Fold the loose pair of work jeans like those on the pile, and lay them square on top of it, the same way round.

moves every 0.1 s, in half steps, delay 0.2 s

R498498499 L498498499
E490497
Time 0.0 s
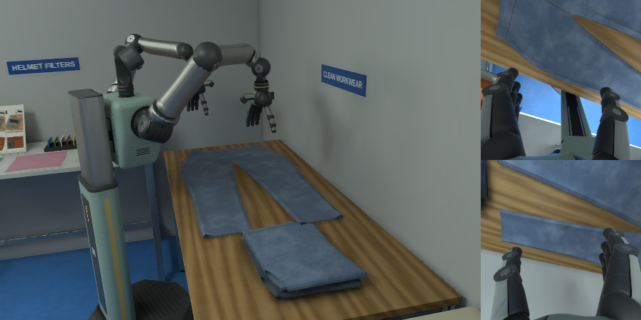C519 R514613683501600500446500584126t500425645i523574647m500574647r477574647e466537625 L441614782500600500553500415126t500576645i523426647m500426647r477426647e366533799

E465488
E431477
E402468
E388463
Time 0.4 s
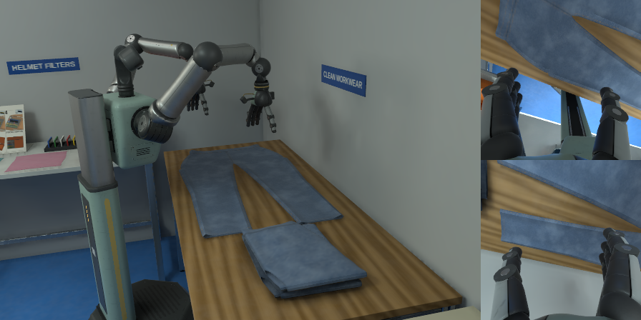C519 R514613683501600500446500584126t500425645i523574647m500574647r477574647e466537625 L441614782500600500553500415126t500576645i523426647m500426647r477426647e366533799

E394465
E418473
hold
hold
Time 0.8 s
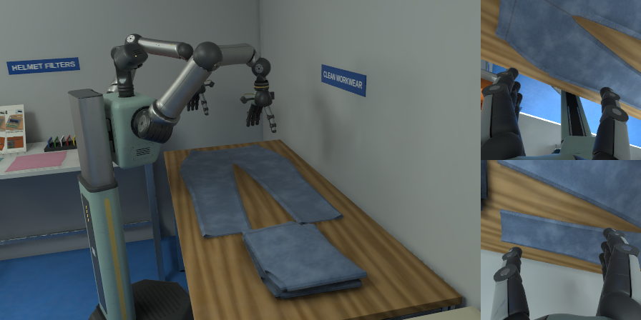C519 R514613683500600500446500584126t500425645i523574647m500574647r477574647e466537625 L441614782500600500553500415126t500576645i523426647m500426647r477426647e366533799

hold
hold
hold
hold
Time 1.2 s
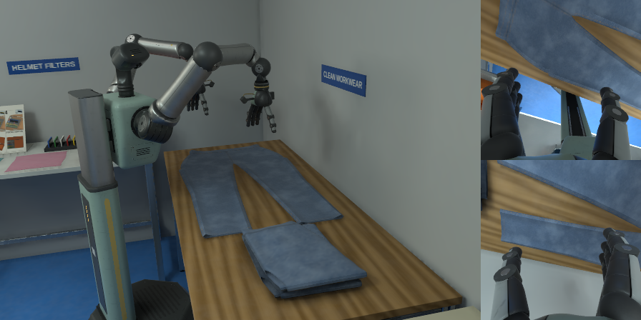C519 R514613683500600500446500584126t500425645i523574647m500574647r477574647e466537625 L441614782500600500553500415126t500576645i523426647m500426647r477426647e366533799

hold
B500500497
B500500486
B500500470
B500500454
B500500442
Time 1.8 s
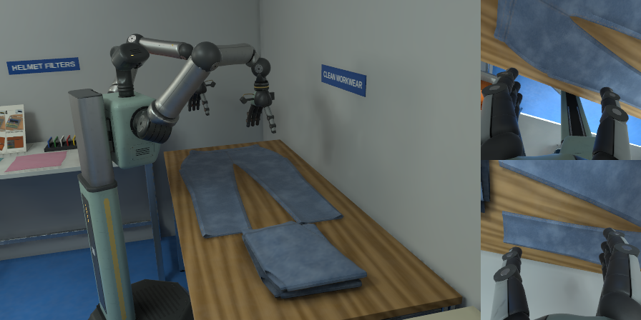C519 R514612680501600500449500586126t500425645i523574647m500574647r477574647e465537623 L444614781500600500551499414126t500576645i523426647m500426647r477426647e368533799

B500500435
B500500435
B500500440
B500500450
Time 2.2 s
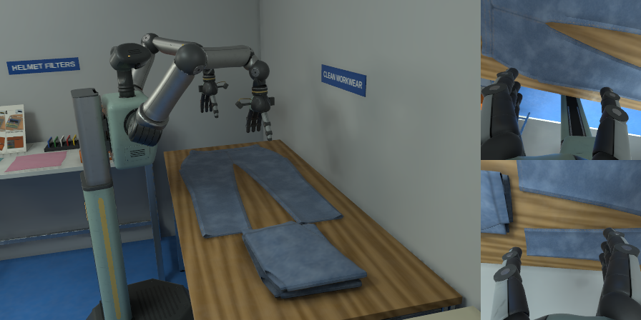C519 R510613653501600500465500594126t500425645i523574647m500574647r477574647e453537608 L459614765500600500535500406126t500576645i523426647m500426647r477426647e386533797

B500500464
B500500482
B499497496
B497490501
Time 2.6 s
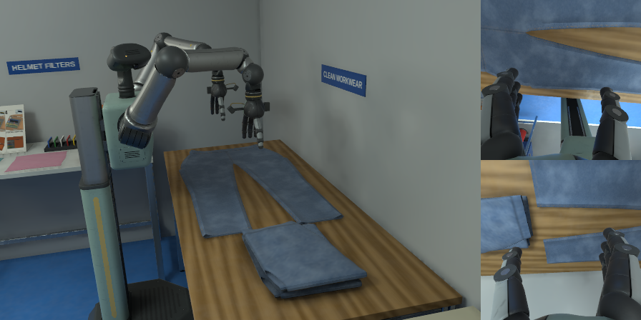C519 R504613633501600500477500597126t500425645i523574647m500574647r477574647e440537595 L468614751500600500522500402126t500576645i523426647m500426647r477426647e403533793

B495481501
B492472500
B489463500
B487457500
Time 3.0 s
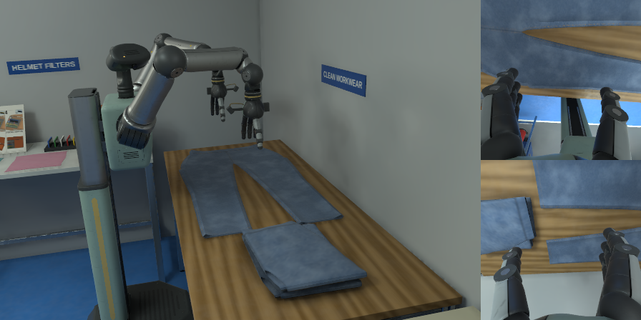C519 R504612630501600500477501597126t500425645i523574647m500574647r477574647e439537591 L468614747500600499522499402126t500576645i523426647m500426647r477426647e403533788

B486450500
B484445500
B483441500
B481437500
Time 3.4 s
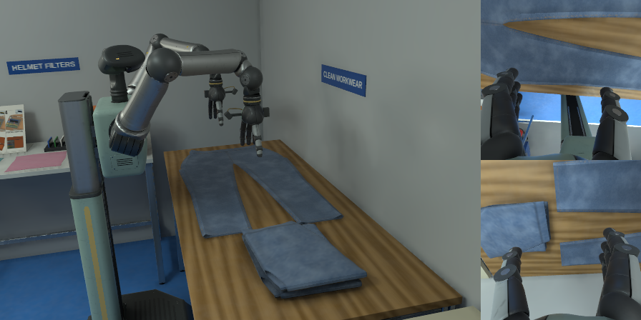C519 R502612608501600500477500597126t500425645i523574647m500574647r477574647e437537571 L467614725500600499522499402126t500576645i523426647m500426647r477426647e402533769

B481434500
B480433500
B481434500
B481436500
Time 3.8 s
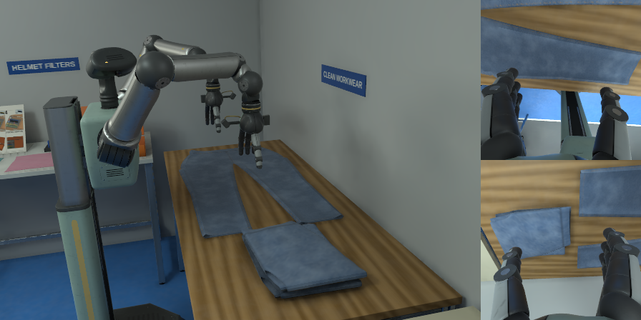C519 R500612575501600500477500597126t500425645i523574647m500574647r477574647e435536535 L465614692500600500522500402126t500576645i523426647m500426647r477426647e399533733

B482439500
B483443500
B485448500
B487455500
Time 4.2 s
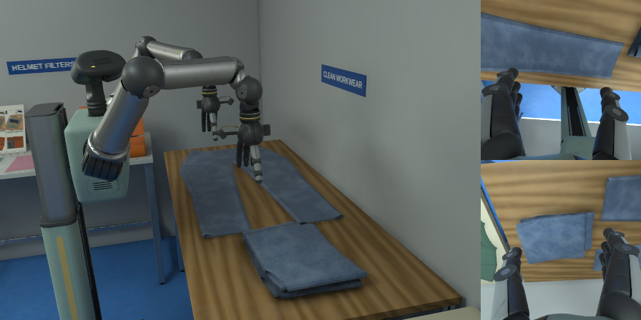C519 R499613549501600500477500597126t500425645i523574647m500574647r477574647e434537514 L463614667500600500522500402126t500576645i523426647m500426647r477426647e398533712

B489461500
R497498505 L497500505 B491469500
B494478500
L497500505 B496487500
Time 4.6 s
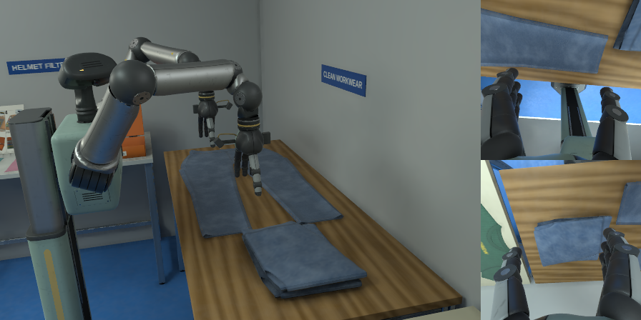C519 R498613529501600500477500597126t500425645i523574647m500574647r477574647e433536493 L462614647500600500522500402126t500576645i523426647m500426647r477426647e397533690

hold
hold
hold
hold
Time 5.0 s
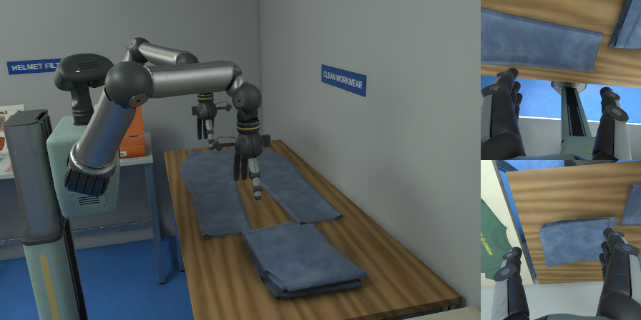C519 R497613525501600500477500597126t500425645i523574647m500574647r477574647e432536486 L461614643500600500522500402126t500576645i523426647m500426647r477426647e396533684

hold
hold
hold
hold
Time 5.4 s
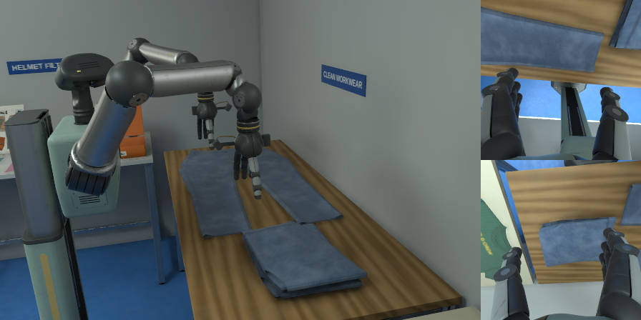C519 R497613525501600500477500597126t500425645i523574647m500574647r477574647e432537486 L461614643500600500522500402126t500576645i523426647m500426647r477426647e396533684

hold
E510500
E535500
E568500
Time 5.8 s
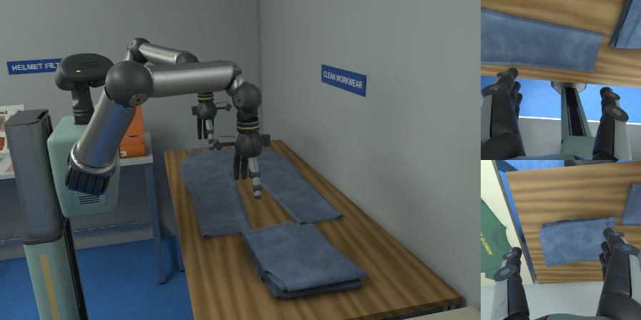C519 R497613525501600500477500597126t500425645i523574647m500574647r477574647e432537486 L461614643500600500522500402126t500576645i523426647m500426647r477426647e396533684

E597500
E611500
E606500
E582500
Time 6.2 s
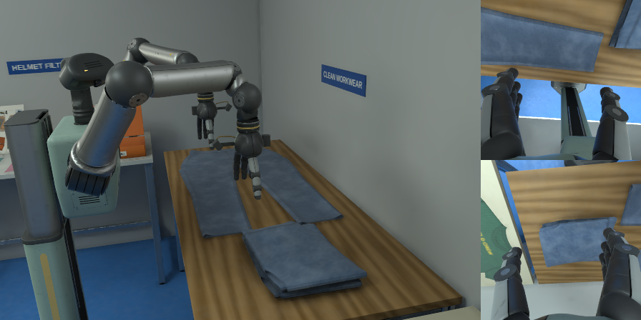C519 R497613525501600500477500597126t500425645i523574647m500574647r477574647e432537486 L461614643500600500522500402126t500576645i523426647m500426647r477426647e396533684

hold
hold
hold
hold
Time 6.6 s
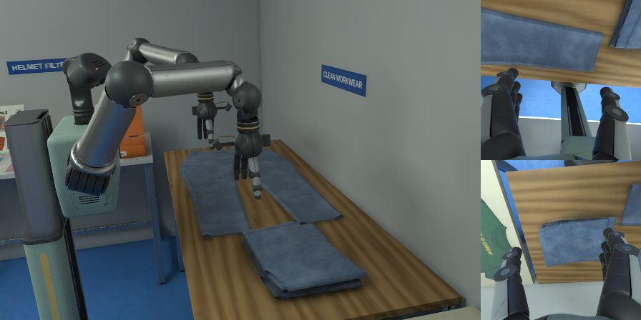C519 R497613525501600500477500597126t500425645i523574647m500574647r477574647e432537486 L461614643500600500522500402126t500576645i523426647m500426647r477426647e396533684

hold
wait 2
R496512498502500494500
R492528496501500490500
R490544493503500484500
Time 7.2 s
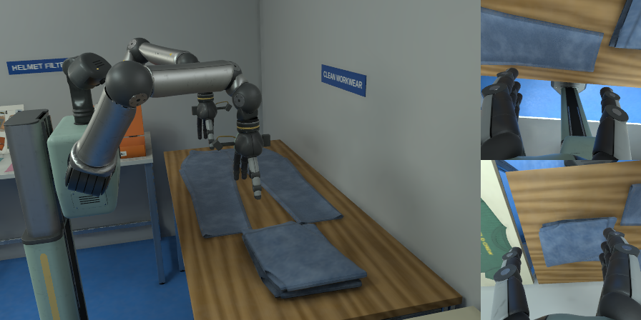C519 R497613525501600500477500597126t500425645i523574647m500574647r477574647e432537486 L461614643500600500522500402126t500576645i523426647m500426647r477426647e396533684

R488554491505500478500
R488560493505500476500
R488562493505500478500
R488560495507500478500
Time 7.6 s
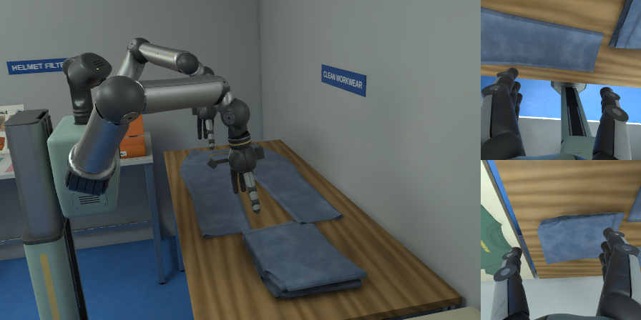C519 R496623524515599503478500597126t500425645i523574647m500574647r477574647e429543475 L461614643500600500522500402126t500576645i523426647m500426647r477426647e396533684

R488560495507498476500
R488562493505498476500
R488562493505500476500
R488560495505500476500
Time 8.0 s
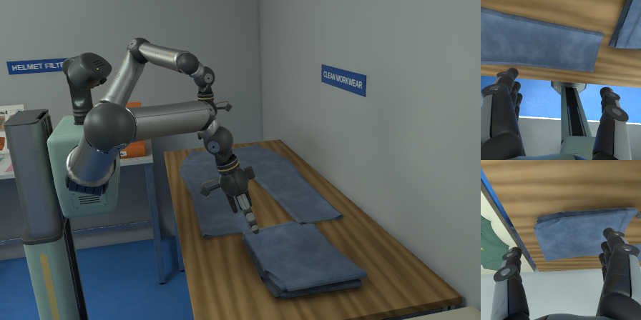C519 R494639522533594508477500597126t500425645i523574647m500574647r477574647e425558459 L461614643500600500522500402126t500576645i523426647m500426647r477426647e396533684

R488562493505500478500e490580456
R488562493505500478500
R488562493505500476500
R490560495505500476500
